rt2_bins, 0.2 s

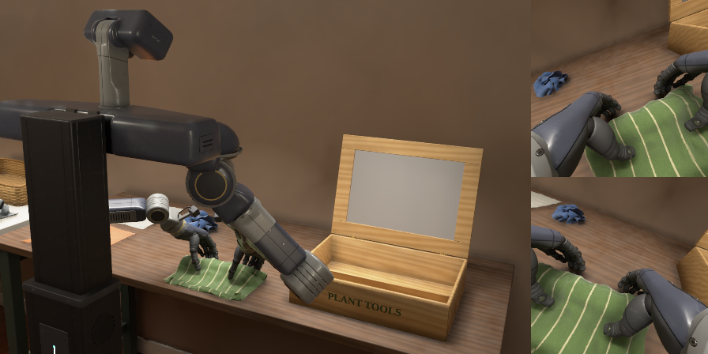R 460 -63 855, 0 37 -93, 100 0 0, 75, tips 15 2 125, 21 91 125, 4 92 125, -13 92 122, -27 90 109. L 460 53 856, 0 -37 -93, -100 0 0, 75, tips 15 -2 125, 21 -92 126, 4 -92 125, -13 -92 121, -28 -94 108. Base. Camera -863 -817 1538, 86 44 -25, 46 -89 2

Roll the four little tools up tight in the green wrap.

0 128 129 122 128 128 128 55 128 128 128 128 128 128 128 128 128 128 128 128 128 128 128 128 127 121 128 128 128 55 128 128 128 128 128 128 128 128 128 128 128 128 128 128 128 128 128 128
